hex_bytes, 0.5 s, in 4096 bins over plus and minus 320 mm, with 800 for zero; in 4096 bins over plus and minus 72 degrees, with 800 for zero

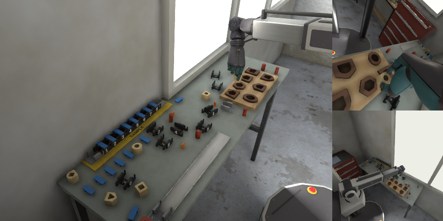R 342 667 1116, 7 99 9, -12 10 -99, 9, tips 15 25 122, 15 66 123, 7 33 70, -8 28 65, -17 31 57. Base. Camera 761, 0 62 79, 100 0 0

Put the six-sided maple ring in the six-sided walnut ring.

85879E89E8067FC7EAFFF800800800800800800800800800800800800800800800800800800
